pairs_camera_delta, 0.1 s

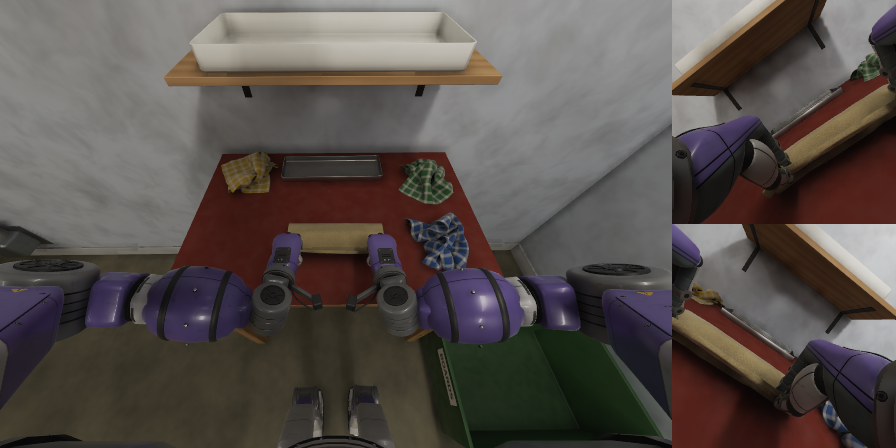R 95 71 603, 0 12 99, 0 -99 12, 0, tips 14 36 125, 19 51 126, 4 48 125, -13 47 121. L -102 69 603, 0 12 99, 0 99 -12, 0, tips 14 -38 125, 20 -51 126, 3 -49 125, -12 -47 121. Base. Head 0 54. Camera 567, 0 -58 -81

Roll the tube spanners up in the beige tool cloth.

R: position x=+0 y=+2 z=+3 rotation rx=-0.1 ry=+0.1 rz=-0.1 thumb thumb_x=+4 thumb_y=+21 thumb_z=-7 index index_x=+0 index_y=-13 index_z=-5 middle middle_x=+1 middle_y=-4 middle_z=-2 ring ring_x=+0 ring_y=+0 ring_z=+0 | L: position x=-1 y=+3 z=+4 rotation rx=-0.1 ry=-0.1 rz=+0.1 thumb thumb_x=+3 thumb_y=-21 thumb_z=-8 index index_x=-1 index_y=+13 index_z=-5 middle middle_x=+1 middle_y=+5 middle_z=-3 ring ring_x=+0 ring_y=-1 ring_z=+0 | head pan=+0.0 tilt=-0.1
